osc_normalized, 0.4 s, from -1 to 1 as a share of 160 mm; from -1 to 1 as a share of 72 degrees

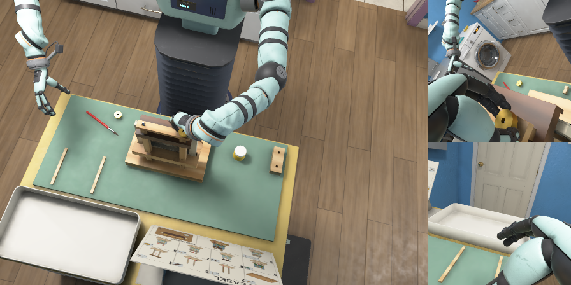R 494 -353 221, 19 59 -79, 98 -15 13, 79, tips 13 -7 104, 20 85 105, 5 85 105. L 542 64 323, -1 -1 -100, 45 90 -1, 21, tips 13 -22 104, 21 -55 105, 5 -56 105. Base. Camera 999 161 1312, -41 -1 -91, -21 97 9

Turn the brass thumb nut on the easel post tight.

[-0.001, 0.000, 0.001, 0.000, 0.000, 0.000, -0.98, 0.000, 0.000, 0.000, 0.000, 0.000, 0.000, 0.000, 0.000, 0.000, -0.003, 0.004, 0.003, 0.001, -0.005, -0.020, 0.85, -0.003, 0.021, 0.006, 0.003, -0.013, 0.005, 0.000, -0.005, 0.006, 0.000, 0.000, 0.000]
